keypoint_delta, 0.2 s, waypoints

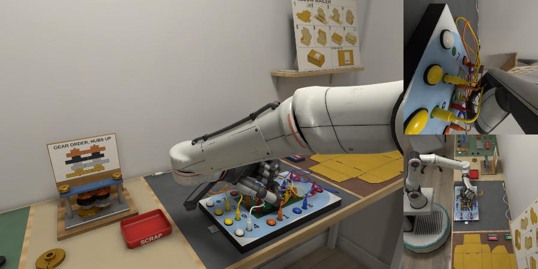R 204 366 568, 84 52 -16, 20 -3 98, 0, tips 24 54 155, 26 78 157, 10 63 93, -14 60 84, -31 58 76. Base. Camera 419, -1 31 95, 100 3 0

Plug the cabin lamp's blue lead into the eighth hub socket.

R499504500500499495501499504t501505498i501495497m500501497r499500498l500501498 B500500500
